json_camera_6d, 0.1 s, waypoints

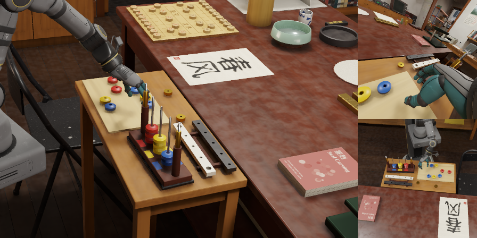R -121 -64 1732, 14 68 72, 77 38 -51, 44, tips 12 11 105, 20 67 106, 6 68 105. Base. Camera 944, 6 -85 -53
{"arm": {"position": [-0.121, -0.064, 1.732], "rotation": [0.619, -0.626, 0.474, 0.772, 0.376, -0.512], "gripper": 0.044, "thumb": [0.012, 0.011, 0.105], "index": [0.020, 0.067, 0.106], "middle": [0.006, 0.068, 0.105]}, "base": [0.000, 0.000, 0.000]}

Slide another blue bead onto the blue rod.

{"arm": {"position": [-0.096, -0.067, 1.791], "rotation": [0.588, -0.647, 0.485, 0.798, 0.362, -0.482], "gripper": 0.044, "thumb": [0.012, 0.011, 0.105], "index": [0.020, 0.067, 0.106], "middle": [0.006, 0.067, 0.105]}, "base": [0.000, 0.000, 0.000]}
